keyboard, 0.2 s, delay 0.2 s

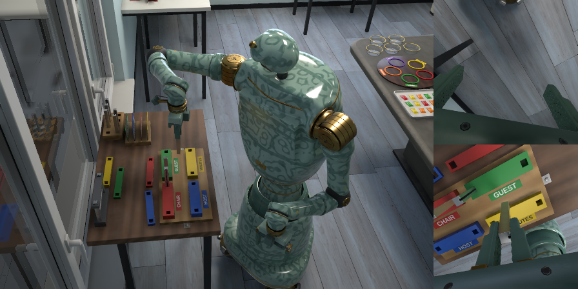R -128 1061 1243, -1 100 0, 12 0 99, 13. L 226 1344 922, 0 100 0, 78 0 -62, 110. Base. Camera 2029, 1 67 74, 100 -2 0

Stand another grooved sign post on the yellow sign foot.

R> d18 f18 s18 q5 x13
